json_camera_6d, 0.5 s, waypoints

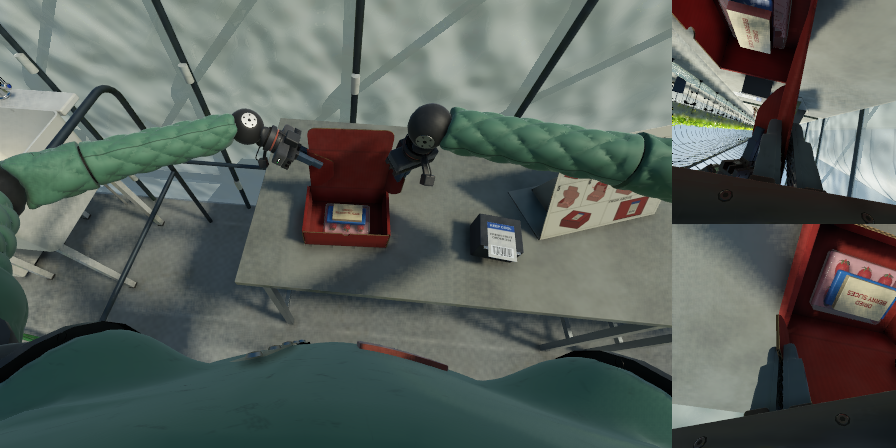R 174 -129 798, -9 33 94, -91 36 -21, 2. L -49 -175 831, 86 35 37, 13 -85 51, 7. Base. Head 3 60. Camera 831, 0 -50 -87
{"right": {"position": [0.174, -0.129, 0.798], "rotation": [0.410, 0.870, -0.273, -0.908, 0.362, -0.211], "gripper": 0.002}, "left": {"position": [-0.049, -0.175, 0.831], "rotation": [-0.494, 0.391, 0.776, 0.127, -0.851, 0.510], "gripper": 0.007}, "base": [0.000, 0.000, 0.000], "head": [0.056, 1.042]}

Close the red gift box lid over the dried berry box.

{"right": {"position": [0.146, -0.118, 0.796], "rotation": [-0.111, 0.959, -0.262, -0.994, -0.099, 0.055], "gripper": 0.000}, "left": {"position": [-0.051, -0.169, 0.828], "rotation": [-0.493, 0.348, 0.797, 0.126, -0.878, 0.462], "gripper": 0.000}, "base": [0.000, 0.000, 0.000], "head": [0.054, 1.041]}
